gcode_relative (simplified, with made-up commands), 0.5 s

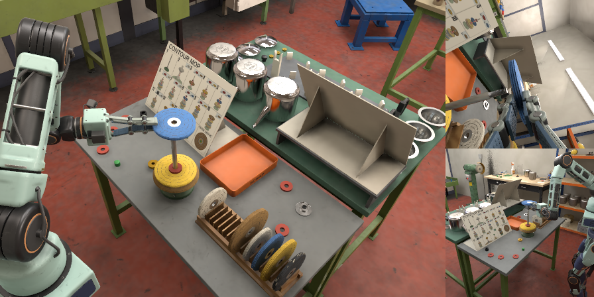R 496 126 313, 75 -66 -7, 3 -7 100, 11. Base. Camera -34 -514 1046, 57 40 -71, 61 -79 4

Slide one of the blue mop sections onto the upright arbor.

G91 G1 X-0.9 Y8.7 Z-5.7 A-3.7 B-1.1 C1.7 S0.0
